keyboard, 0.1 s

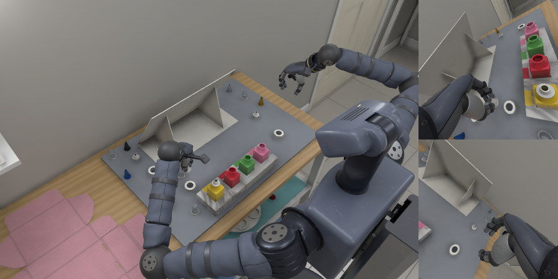R 320 872 1063, 0 100 0, -74 0 67, 41, tips 15 19 124, 24 75 126, 6 75 126, -10 40 66, -21 39 59. L -76 986 768, -1 100 0, -21 0 -98, 7, tips 15 -35 124, 24 -58 125, 7 -57 124, -10 -42 56, -22 -42 51. Base. Camera 1985, 0 74 67, 100 -1 0

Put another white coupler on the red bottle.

L> d23 r8 x7
